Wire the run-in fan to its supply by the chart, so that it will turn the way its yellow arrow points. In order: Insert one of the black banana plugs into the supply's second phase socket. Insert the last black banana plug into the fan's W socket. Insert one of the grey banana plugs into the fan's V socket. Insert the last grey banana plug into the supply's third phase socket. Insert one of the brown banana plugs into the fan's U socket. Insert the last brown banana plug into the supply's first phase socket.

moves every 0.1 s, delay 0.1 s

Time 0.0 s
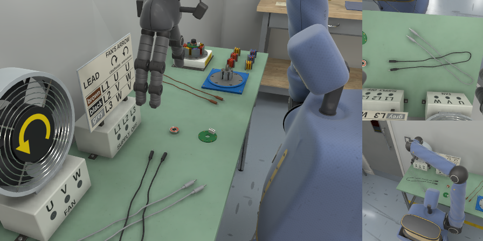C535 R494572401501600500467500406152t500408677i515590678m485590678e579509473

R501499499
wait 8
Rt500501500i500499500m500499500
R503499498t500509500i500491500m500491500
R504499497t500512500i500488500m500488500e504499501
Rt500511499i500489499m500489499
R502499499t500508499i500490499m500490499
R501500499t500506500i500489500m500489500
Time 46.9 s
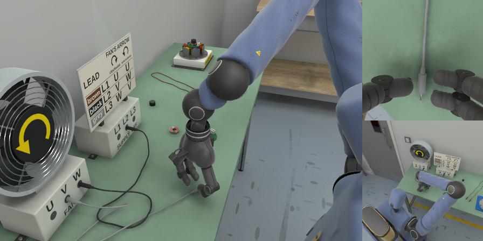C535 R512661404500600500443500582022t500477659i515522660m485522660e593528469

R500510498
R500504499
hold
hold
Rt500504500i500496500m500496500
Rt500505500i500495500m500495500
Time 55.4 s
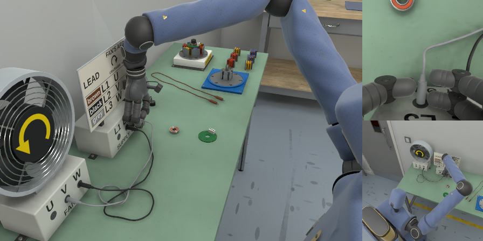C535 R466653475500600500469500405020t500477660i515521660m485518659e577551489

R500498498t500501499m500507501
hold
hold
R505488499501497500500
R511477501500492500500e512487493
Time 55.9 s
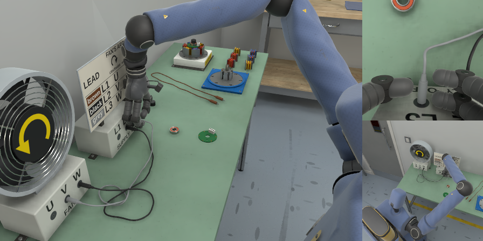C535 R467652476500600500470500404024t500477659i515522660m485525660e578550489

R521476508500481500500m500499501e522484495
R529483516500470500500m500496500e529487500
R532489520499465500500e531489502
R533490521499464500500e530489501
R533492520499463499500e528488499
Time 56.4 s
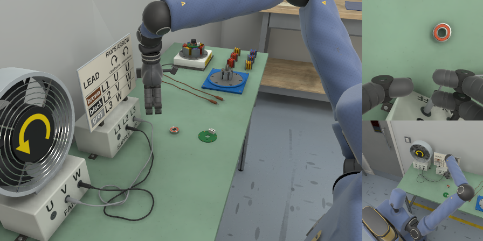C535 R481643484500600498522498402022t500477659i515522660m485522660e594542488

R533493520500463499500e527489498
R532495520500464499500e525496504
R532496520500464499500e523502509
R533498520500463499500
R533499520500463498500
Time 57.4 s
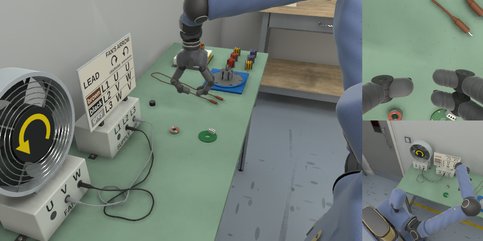C535 R517642507506600500600494500022t500477659i515522660m485522660e622539492

R533506520501463499500
R532510519501465498500
R530511517502467498500e523513514
R526511515502471499500e523517517
R522510513501476499500
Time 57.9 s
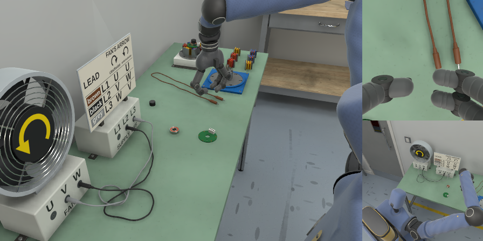C535 R533648518506600505581492559022t500477659i515522660m485522660e637544498

R516506508501482499500
R510503505501487499500
R506501502
hold
R500499499500500500500
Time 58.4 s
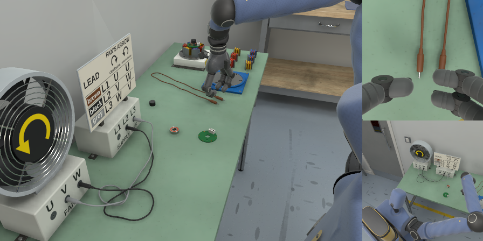C535 R538650521506600506567491574022t500477659i515522660m485522660e641545499

hold
R499500500
R494510503
R489520507e487517517
R488525508e487525524
R490523506500501500500e490522521
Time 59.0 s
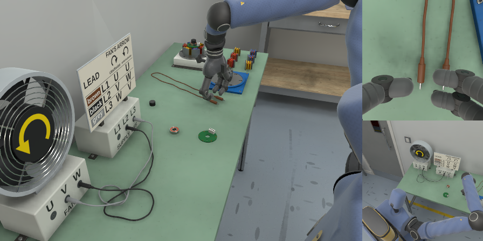C535 R534658524506600506567491574022t500477659i515522660m485522660e637551504

R495517502
R498511499
R500505498
hold
R501501500
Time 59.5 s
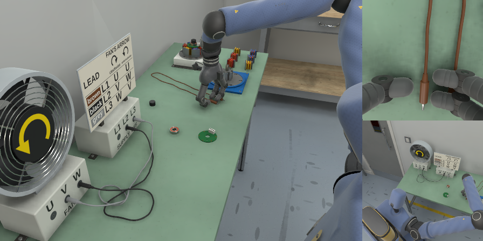C535 R532663525506600506568491573022t500477658i515522660m485521659e635554507

hold
Rt500503500i500496500m500497501
Rt500504500i500495500m500496501
Ri500495500m500496501
Rt500503501i500495500m500496501
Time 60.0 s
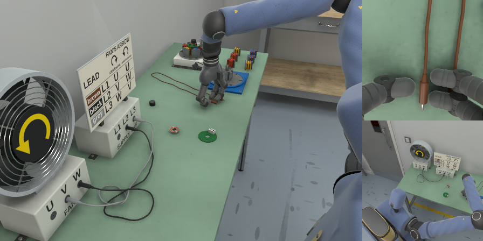C535 R533664525506600506568491573014t500481658i515517660m485517660e634554507

Rt500503500i500495500m500496500
Rt500503500i500495500m500495500
Rt500504500i500495500m500495500
R500501498500500501500t500504500i500495500
Rt500499500i500495500m500496500
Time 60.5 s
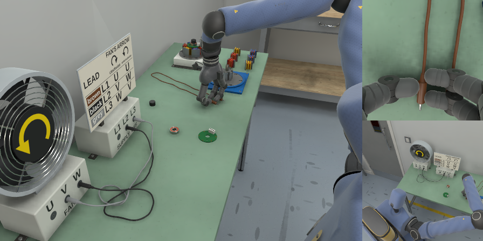C535 R533663525507600507568491573004t500485659i515511661m485512660e634554507

Rt500503498i500497498m500498499
Ri500497498
hold
hold
R501489499
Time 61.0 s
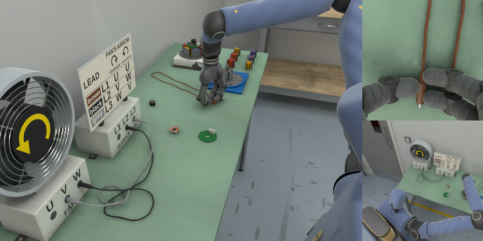C535 R532663525506600507568491573004t500485659i515509660m485512659e634554507

R503475497500501501500
R511462486500504501500
R519456475500507500500t500504498m500497499e522484484
R524453467500509500500e525483481
R526452464499510500500t500505498i500496498m500496499e526484480
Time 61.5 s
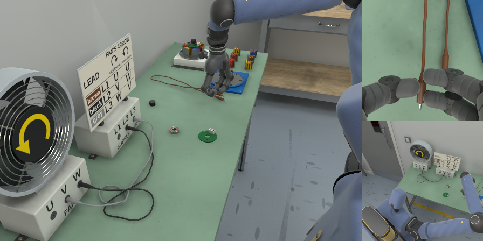C535 R539645517506600506574492567003t500485659i515509660m485512659e644547500

R527453462499511500500e526482477
R525454460499512499500t500506497i500495497m500495498e523475469
R519456455499515499500e517472464
R512460449499518499500t500507496i500494497m500494497e511474465
R502467444499522500500e503480473
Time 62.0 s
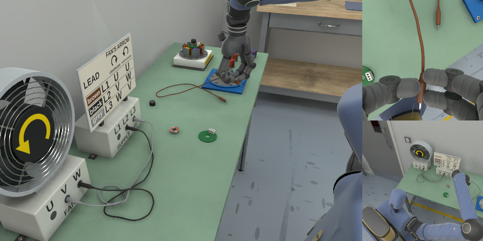C535 R551622495506600505588493546003t500485659i515510660m485512660e656535484

R494475441498525500500t500508495i500493496e495486482
R484483440498527500500e486490490
R477490440499528500500t500509495i500492496m500493497e479493496
R472495440499528501500e474496500
R471498440498528501500t500510494i500492495m500492496e472498503
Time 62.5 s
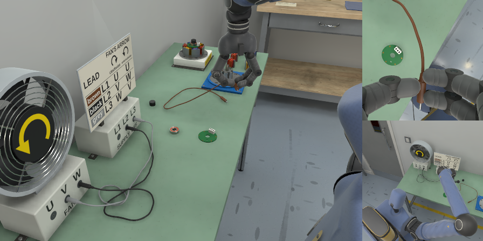C535 R542615464506600502600494500003t500486659i515509661m485512660e648528477

R470499441498528501500e469499505
R470499441498528501500e466500505
R469499441499528502500t500511493i500491494m500491495e464501504
R469499441499528502500e462501502
R469499441499528501500t500512492i500490494m500490494e459501500
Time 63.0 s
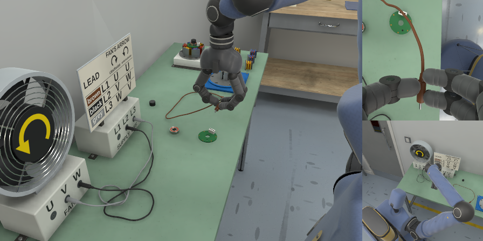C535 R526615434504600499587496451003t500486659i515509661m485512660e629526475

R469499441499528501500e456501497
R469499441499528501500e455501494
R469499440499528502500t500514491i500489493m500489494e453501491
R469500441499528501500e451502488
R467502442499528501500e448503484
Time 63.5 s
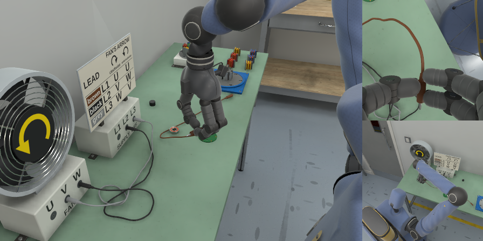C535 R510615403502600499552498414003t500486659i515509661m485512660e604525468

R464506445499527501500t500515490i500488492m500488493e446505480
R460510448500526501500e444507478
R456516454500525501500e442511477
R452522460499523501500t500516489i500487491m500487492e442514477
R450528467499520501500
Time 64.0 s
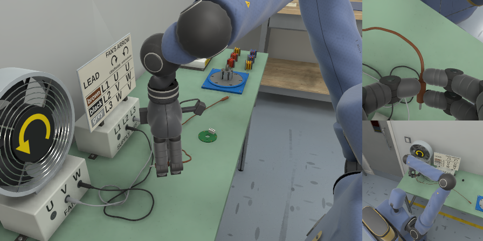C535 R489622378501600499508499400003t500486659i515509661m485512660e575528453

R449531474500517501500
R449535479500515501500t500517488i500486491m500486491
R449536483500514501500
R450536486500512501500e455526480
R452534487500511501500t500519487i500485490m500484491e459525479
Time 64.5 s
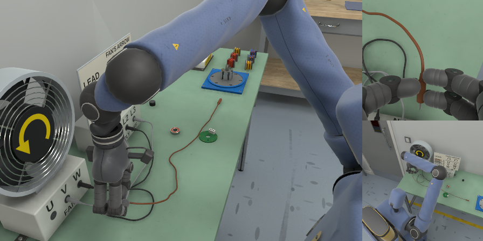C535 R462640368501600500481500402003t500486659i515509660m485512660e548539440

R459530489500510501500e465523482
R466525492500508501500
R476520497t500520486i500483490m500483490
R484515500500502501500
R492507501
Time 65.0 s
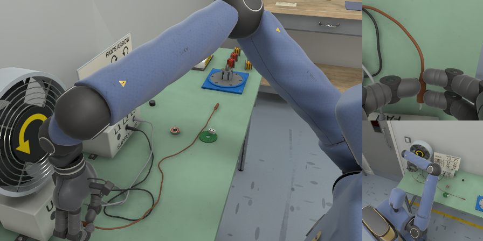C535 R446652365501600500469500405002t500486659i515509661m485512660e535548433

Rt500522485i500481488m500481490
hold
R501499500500500501500t500523484i500480487m500480489
hold
Rt500524483i500479486m500479487
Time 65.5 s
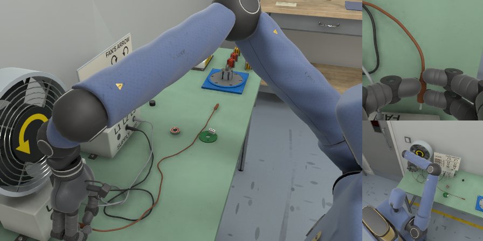C535 R446653366500600500469500405002t500487660i515509662m485512661e535549434

hold
R498499500t500525481i500478485m500478486
R489499504
R481499507501501500500
R478499508i500477484m500477485
R481499507
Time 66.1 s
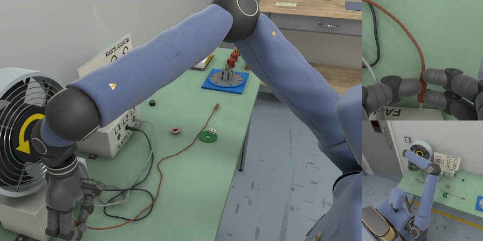C535 R440653368500600500468500405002t500487660i515509662m485512661e532550430

R487499506
R491499504500501501500
R493498502
R494499502
hold
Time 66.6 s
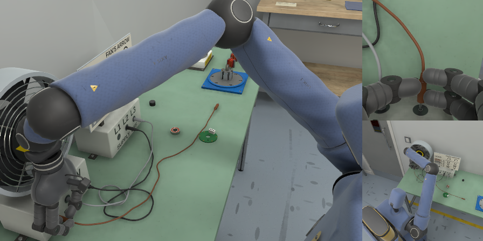C535 R433653370500600500468500405002t500487660i515509662m485512661e530552428

hold
R497499501
R494499501
R493499501e497501492
R493499502
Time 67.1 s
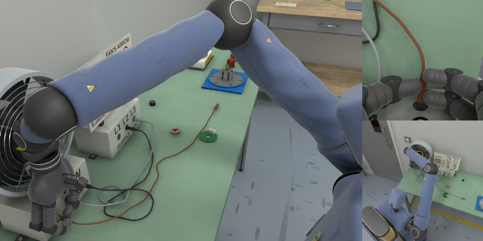C535 R432653371500600500468500405002t500487660i515509662m485512661e530552427

R492499502
R493500502
hold
hold
R497500501m500478486
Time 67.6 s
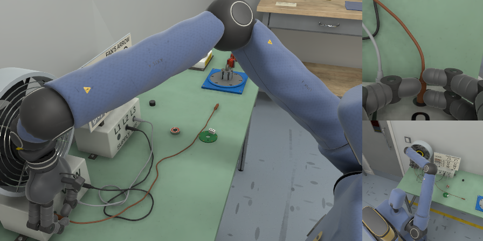C535 R431653371500600500468500405002t500487660i515509662m485512661e529552426

R499500500t500518487i500485489m500485490
R500500499t500503496i500500495m500498496
Rt500491500i500511498m500508499
Rt500489500i500513498m500510499
Rt500490500m500511500
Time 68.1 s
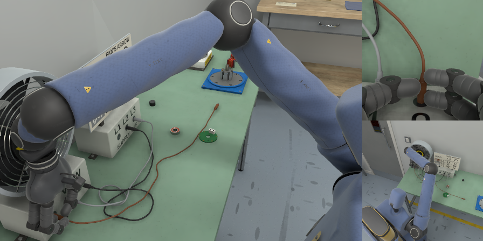C535 R431653371500600500468500405010t500483659i515515659m485515659e529552426

Rt500496500i500505501m500508501
Ri500501501m500505501
Rt500501500m500502500
Rm500498500
Rm500497500
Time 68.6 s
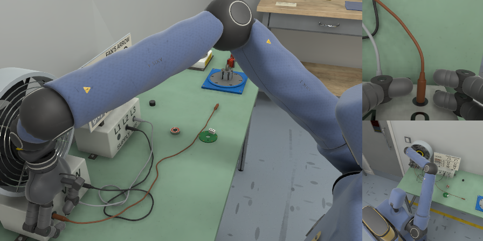C535 R431653371500600500468500405024t500477658i515522660m485524660e529552426

hold
R501499500
Rm500499500
R501499501
hold
R501499500
hold
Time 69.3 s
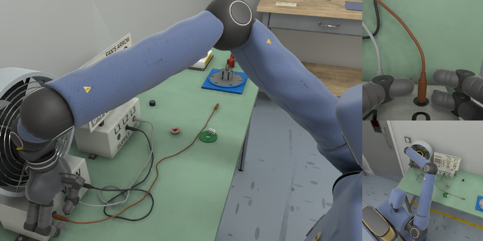C535 R431653371500600500468500405022t500478658i515522660m485522660e530552426

R504493501t500499501m500499500
R509483505500502500500
R518478517500506500500
R529483534500511500500e527484532
R536488547500515500500e536480542
R539490552500517500500e537485548
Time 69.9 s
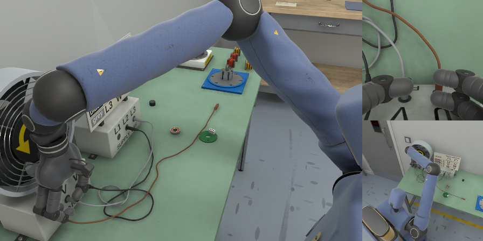C535 R439646382499600501457500410022t500477659i515522660m485521660e541544439

R540491552499517499500e535493551
R539493552499517499500e535498550
R539493552500517499500e541491539
R540494552501517499500e545488532
R540495551501517499500e543494534
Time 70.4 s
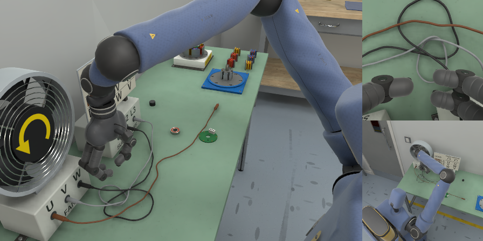C535 R460642411499600500431499428022t500477659i515522660m485521660e564539463

R539498551500517499500e540501538
R538499552500517499500e540504538
R538499552500517499500e541504534
R539499552501517499500e547496521
R539498551501517499500e548495518
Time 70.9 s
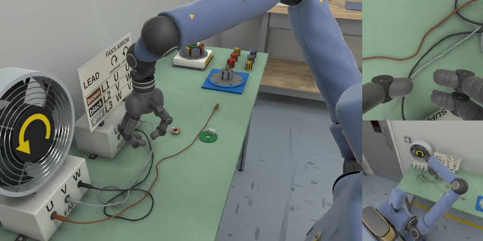C535 R481642439499600499412499453022t500477659i515522660m485521660e588539482

R540498550501517499500e545502522
R539499552500517499500e543508526
R538500553500517499500e542510524
R539501552501517499500e542511522
R539502551501516499500e541513521
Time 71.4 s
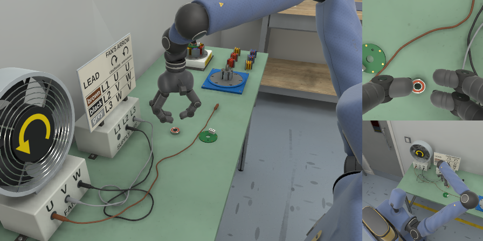C535 R502642468500600499401499483022t500477659i515522660m485521660e613543495

R539503551501516499500e540514520
R538505551501517499500e539516519
R538508551501517499500e537517518
R537509551501517499500e536518517
R536509549501516499500e534519515
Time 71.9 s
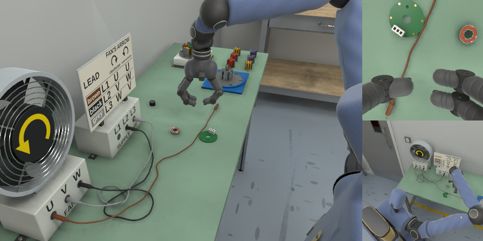C535 R522645496500600499401500514022t500477659i515522660m485521660e635552505

R533509544501514499500e529519513
R528508537501512499500e524516510
R522506529502510499500e518512508
R515503521502507499500e512509506
R509501512501504499500e506506504
